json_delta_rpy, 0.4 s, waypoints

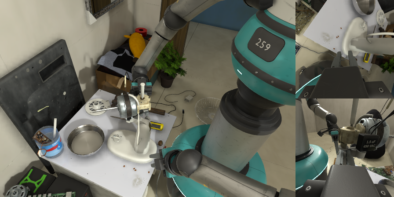R 222 -214 210, 30 95 -7, 95 -30 0, 8. L 238 -75 106, 12 -56 -82, -13 -83 54, 20. Camera 431 223 752, -32 -64 -70, -92 40 6

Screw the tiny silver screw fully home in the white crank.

{"right": {"position": {"x": 3.4, "y": 0.3, "z": 0.0}, "rotation": {"roll": 0.1, "pitch": 0.1, "yaw": 9.6}, "grip": 0.22}}
